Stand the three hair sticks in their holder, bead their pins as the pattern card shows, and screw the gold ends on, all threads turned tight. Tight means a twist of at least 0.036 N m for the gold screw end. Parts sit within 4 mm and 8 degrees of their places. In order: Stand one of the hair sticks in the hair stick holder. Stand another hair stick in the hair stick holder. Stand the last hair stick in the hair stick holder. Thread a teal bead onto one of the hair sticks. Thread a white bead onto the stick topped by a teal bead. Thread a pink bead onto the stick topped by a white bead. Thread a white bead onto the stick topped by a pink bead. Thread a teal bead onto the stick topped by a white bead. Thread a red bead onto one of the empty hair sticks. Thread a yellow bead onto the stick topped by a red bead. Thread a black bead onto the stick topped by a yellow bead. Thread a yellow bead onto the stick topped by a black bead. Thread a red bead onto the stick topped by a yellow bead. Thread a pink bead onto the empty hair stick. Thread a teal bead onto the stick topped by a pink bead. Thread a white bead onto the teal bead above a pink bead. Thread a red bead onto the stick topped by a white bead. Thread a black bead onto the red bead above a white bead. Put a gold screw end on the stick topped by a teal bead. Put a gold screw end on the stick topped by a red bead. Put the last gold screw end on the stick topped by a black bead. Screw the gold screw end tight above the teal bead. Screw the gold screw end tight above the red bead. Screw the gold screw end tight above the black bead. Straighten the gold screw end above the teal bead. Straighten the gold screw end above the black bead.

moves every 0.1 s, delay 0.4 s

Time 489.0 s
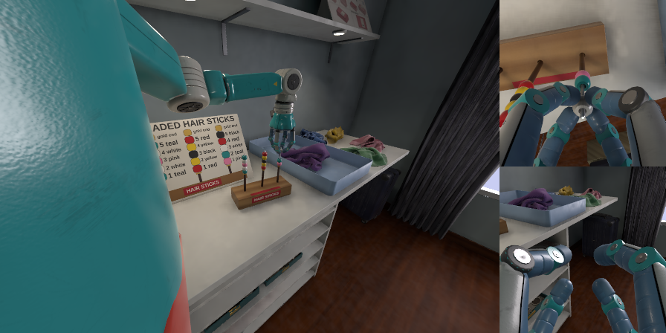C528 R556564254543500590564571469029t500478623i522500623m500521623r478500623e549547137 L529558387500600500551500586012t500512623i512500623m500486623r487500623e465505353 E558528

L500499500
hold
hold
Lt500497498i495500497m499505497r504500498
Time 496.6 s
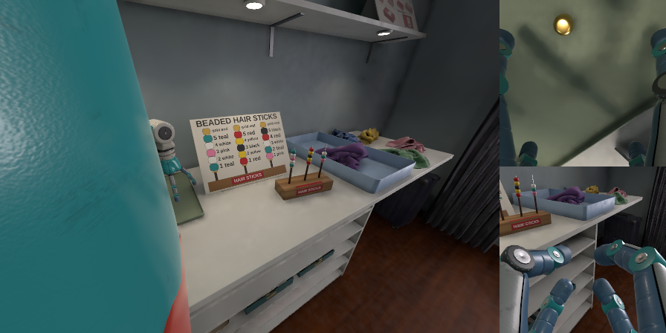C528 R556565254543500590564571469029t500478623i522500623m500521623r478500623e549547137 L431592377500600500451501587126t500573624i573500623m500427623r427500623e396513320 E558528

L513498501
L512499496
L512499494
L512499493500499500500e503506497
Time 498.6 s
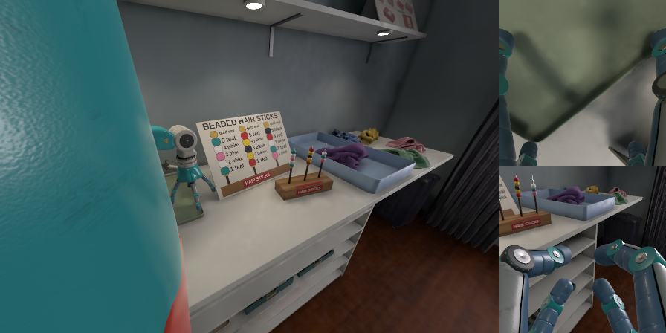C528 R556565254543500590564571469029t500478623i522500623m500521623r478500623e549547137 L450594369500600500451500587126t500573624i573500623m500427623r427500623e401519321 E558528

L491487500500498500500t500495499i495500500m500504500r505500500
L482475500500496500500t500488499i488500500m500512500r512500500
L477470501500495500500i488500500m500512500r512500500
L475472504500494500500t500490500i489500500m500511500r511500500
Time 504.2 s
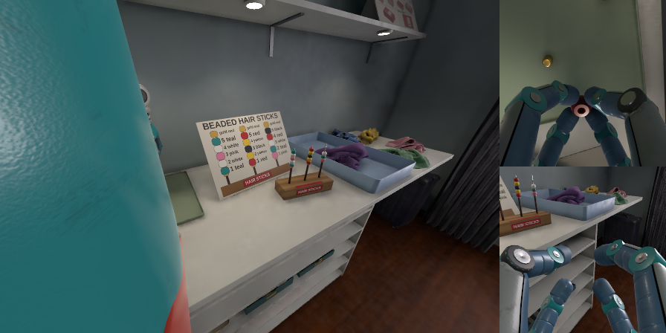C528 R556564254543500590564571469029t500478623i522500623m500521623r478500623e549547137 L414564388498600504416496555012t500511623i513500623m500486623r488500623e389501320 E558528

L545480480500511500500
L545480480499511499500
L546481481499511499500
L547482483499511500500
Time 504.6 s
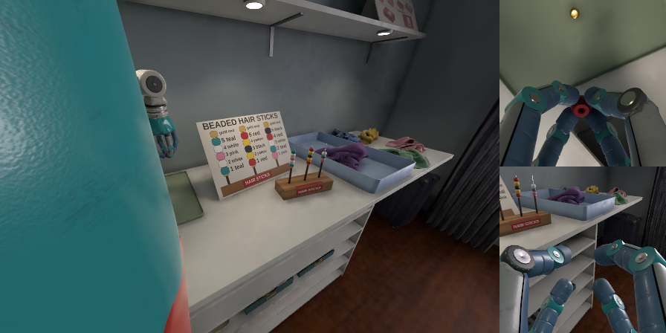C528 R556564254543500590564571469029t500478623i522500623m500521623r478500623e549547137 L434556379498600503427497568012t500511623i513500623m500486623r488500623e389498322 E558528

L549484488499511500500r506500497
L550487495499513500500
L551490503499514500500e537497531
L551494511500515500500e543500530
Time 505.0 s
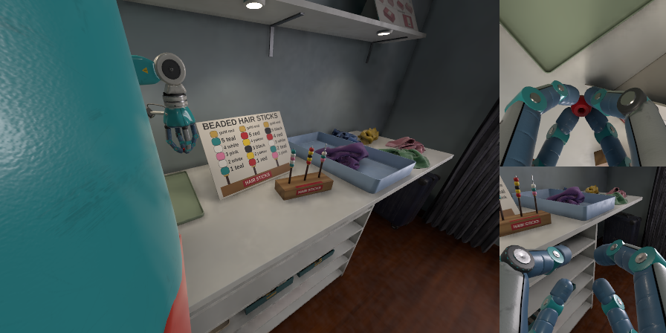C528 R556564254543500590564571469029t500478623i522500623m500521623r478500623e549547137 L453548370499600503439497579012t500511623i513500623m500486623r488500623e394496329 E558528

L550497515500515499500e546505526
L550497517499515499500e548510522
L550498517499515499500e551513518
L550498518500515499500
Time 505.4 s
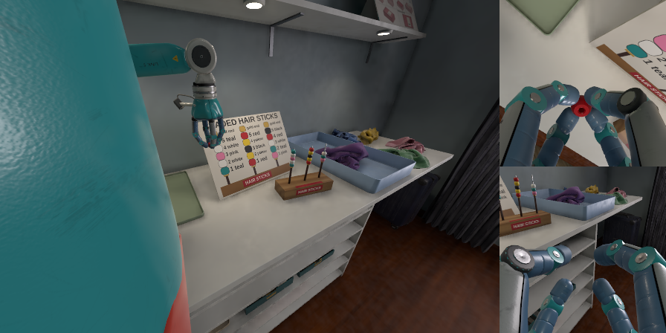C528 R556564254543500590564571469029t500478623i522500623m500521623r478500623e549547137 L475543368499600502455498589012t500511623i513500623m500486623r488500623e408493342 E558528

L550498518500515499500
L550498518500515500500
L550498517500515500500
L550498517500515499500
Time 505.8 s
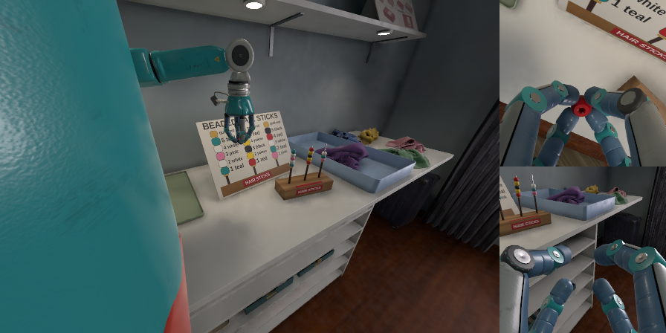C528 R556564254543500590564571469029t500478623i522500623m500521623r478500623e549547137 L497543375499600501476499597012t500511623i513500623m500486623r488500623e429497352 E558528

L548498516500515499500
L543498515500513500500
L531498510501509500500
L514499505501504499500
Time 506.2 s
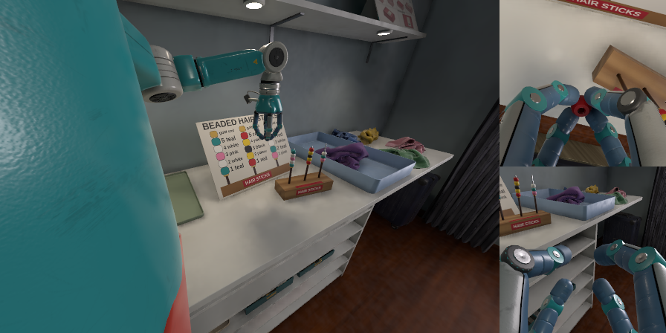C528 R556565254543500590564571469029t500478623i522500623m500521623r478500623e549547137 L519543382499600500499500600012t500511623i513500623m500486623r488500623e452499356 E558528

hold
hold
hold
hold
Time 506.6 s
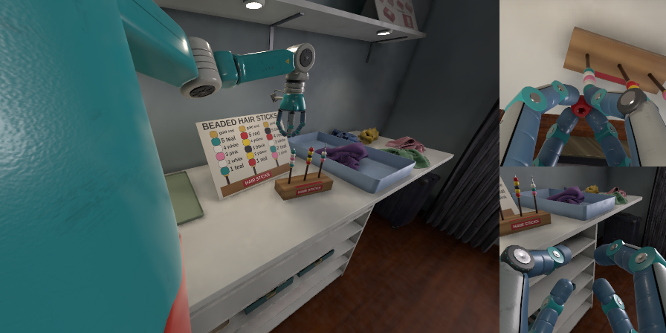C528 R556565254543500590564571469029t500478623i522500623m500521623r478500623e549547137 L537543388499600500518500598012t500511623i513500623m500486623r488500623e473496355 E558528

B501500499
B510500494
Lt500495497m501506497r505499498 B524500483
B537499472
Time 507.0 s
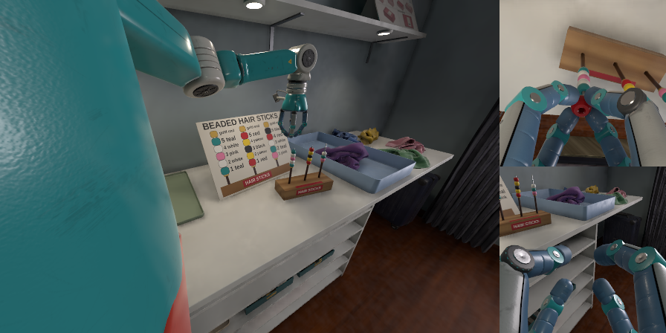C528 R556565254543500590564571469029t500478623i522500623m500521623r478500623e549547137 L538543389500600500519500598012t500511623i513500623m500486623r488500623e474496355 E558528

L507502501500501501500 B543499467
B542500468
B532499478
L496497499 B516498491
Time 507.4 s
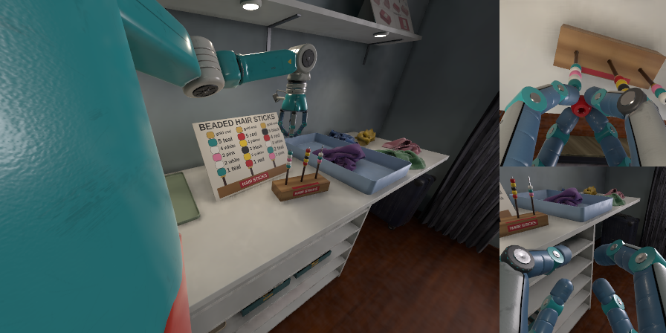C528 R556564254543500590564570469029t500478623i522500623m500521623r478500623e550547138 L538542389501600501518499598012t500511623i513500623m500486623r488500623e476496356 E558528

L495496498
L494496498
hold
hold
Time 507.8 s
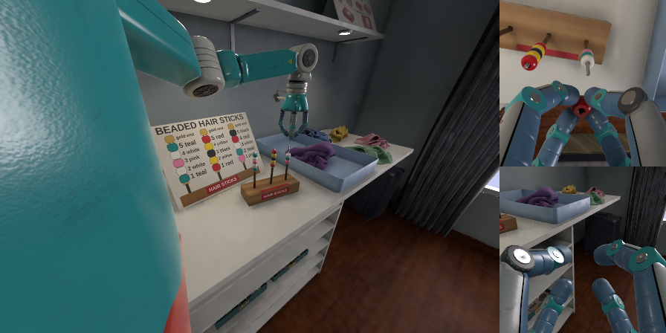C529 R556565254543500590564571469029t500478623i522500623m500521623r478500623e548547136 L538543388499600500519500598012t500511623i513500623m500486623r488500623e473496354 E558528

hold
hold
hold
hold
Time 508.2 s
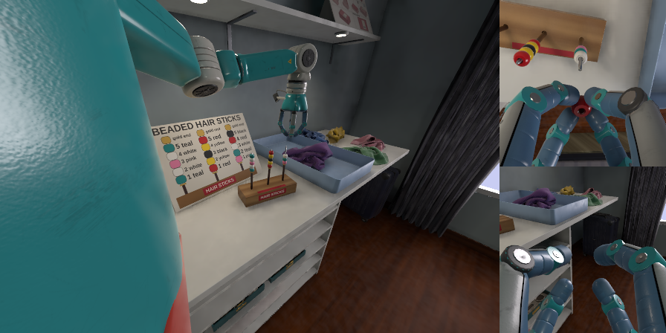C528 R556565254543500590564571469029t500478623i522500623m500521623r478500623e549547137 L538543389500600501519499598012t500511623i513500623m500486623r488500623e474496355 E558528

hold
L497509504 B500500500
L493518508
L495518506
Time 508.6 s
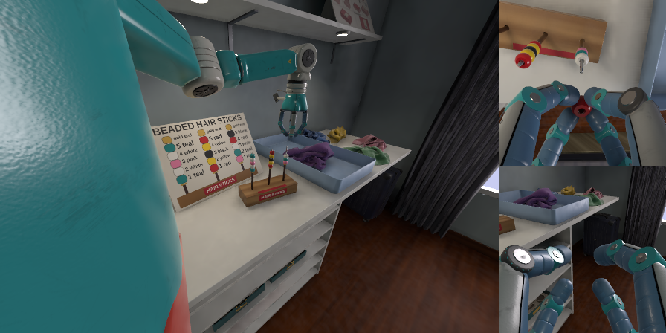C528 R556564254543500590564570469029t500478623i522500623m500521623r478500623e549547137 L537543389500600501519499598012t500511623i513500623m500486623r488500623e474496355 E558528

L499511502
L500508500
L499507500
L499506500
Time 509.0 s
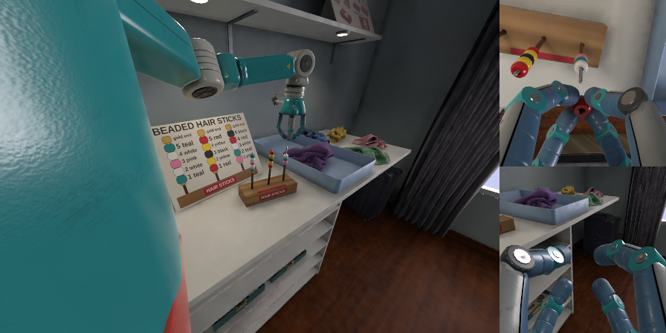C528 R556565254543500590564571469029t500478623i522500623m500521623r478500623e549547137 L536547391500600501519499598012t500511623i513500623m500486623r488500623e474497354 E558528

L499505500
L500503499
L500500499
hold
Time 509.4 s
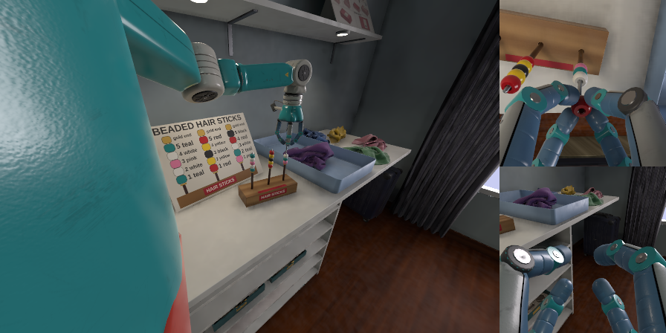C528 R556565254543500590564571469029t500478623i522500623m500521623r478500623e549547137 L536552391500600501519499598012t500511623i513500623m500486623r488500623e474499354 E558528

hold
hold
hold
L499498500
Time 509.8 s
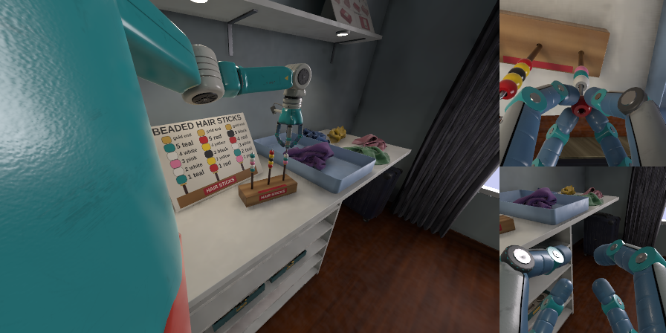C528 R556565254543500590564571469029t500478623i522500623m500521623r478500623e549547137 L536553391500600501519499598012t500511623i513500623m500486623r488500623e474499353 E558528

hold
hold
hold
L500507499i494499497m501506497r506499497
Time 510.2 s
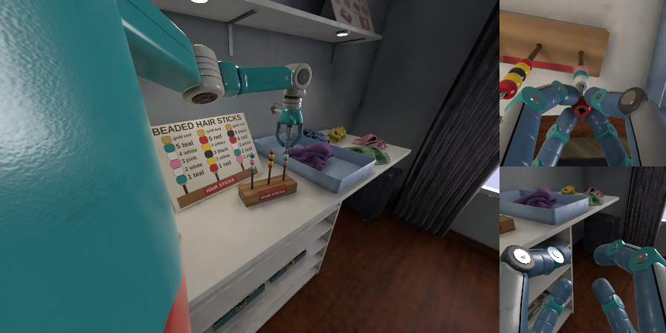C528 R556565254543500590564571469029t500478623i522500623m500521623r478500623e549547137 L536553391500600501519499598012t500511623i513500623m500486623r488500623e474499353 E558528

L500515499
L500516500
L500511500
L500506500
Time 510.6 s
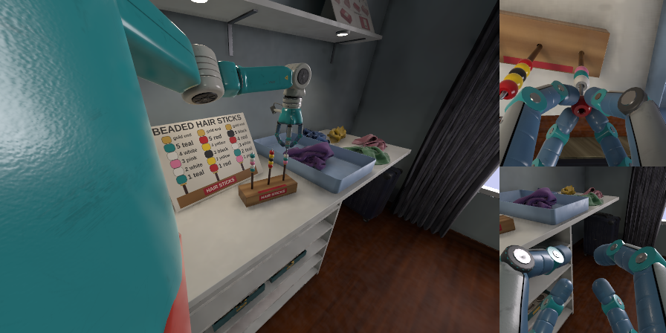C528 R556565254543500590564571469029t500478623i522500623m500521623r478500623e549547137 L536553391500600501519499598012t500511623i513500623m500486623r488500623e474499354 E558528

Li494499497m501506497r506499497
Li494499497m501506497r506499497
Li494499497m501506497r505499497
Li494499498r505499498
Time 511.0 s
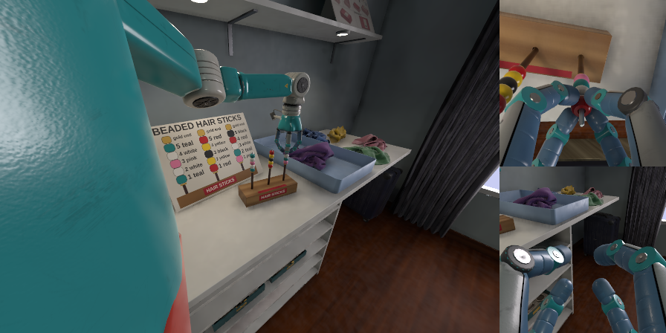C528 R556565254543500590564571469029t500478623i522500623m500521623r478500623e549547137 L536559391500600501519499598012t500511623i513500623m500486622r488500623e475502352 E558528

Lt500498499i497499499m500504499r503499499
Lt500499500i499500500m500501500r501500500
L499497500t500501500i501500500m500499500r499500500
Lt500503500i503500500m500497500r498500500
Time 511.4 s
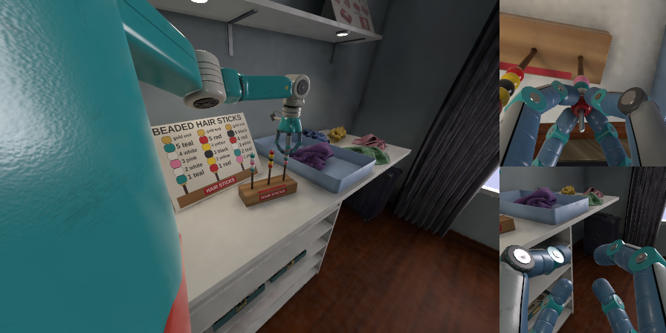C528 R556565254543500590564571469029t500478623i522500623m500521623r478500623e549547137 L536560391500600501519499598012t500511623i513500623m500486622r488500623e475502352 E558528

L500496499t500504499i504500499m500496499r496500499
L500495499t500506500i505500500m500495500r494500500
L500486500m500497500
L499472500
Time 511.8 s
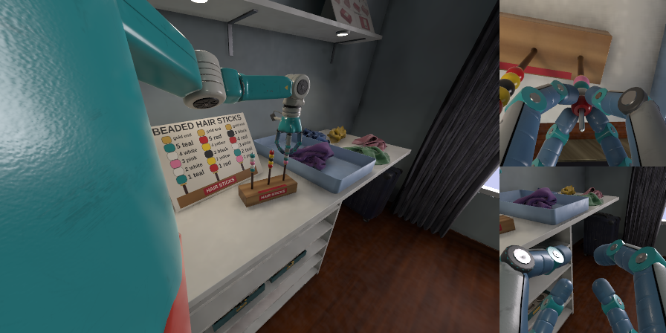C528 R556565254543500590564571469029t500478623i522500623m500521623r478500623e549547137 L536560391500600501519499598014t500512623i514500623m500485623r487500623e475502352 E558528

L498461498500501500500
L495459494500504500500t500501500
L491464490500508500500
L487474487500514500500
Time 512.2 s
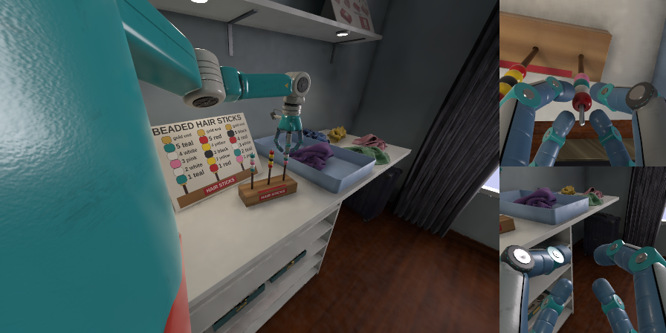C528 R556565254543500590564571469029t500478623i522500623m500521623r478500623e549547137 L536557391500600501519499598024t500518623i519500623m500481623r482500623e475501353 E558528

L484482485500517500500
L483485483499519501500e479498503
L483486482499519501500e479498502
L483486483500518500500e476489504
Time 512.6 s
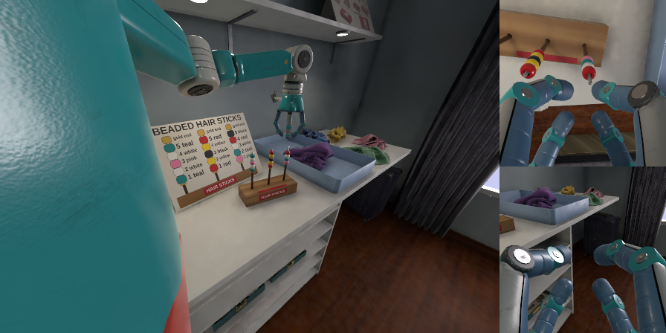C528 R556565254543500590564571469029t500478623i522500623m500521623r478500623e549547137 L534542389500600501525499597026t500519623i519500623m500481623r480500623e470495356 E558528

L483486483500518500500e475484504
L482486482499518500500e478489502
L483486482499519500500e480490501
L483486483500518500500e480491500
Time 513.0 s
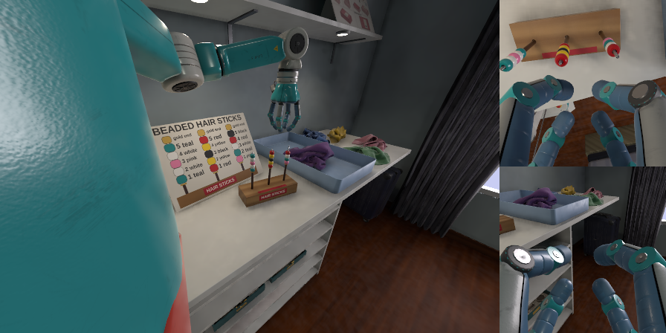C528 R556565254543500590564571469029t500478623i522500623m500521623r478500623e549547137 L528535382500600501550500587026t500520623i519500623m500481623r480500623e461493357 E558528

L483486483500518500500
L483487482500518501500
L484490483499518501500
L485494485499519500500
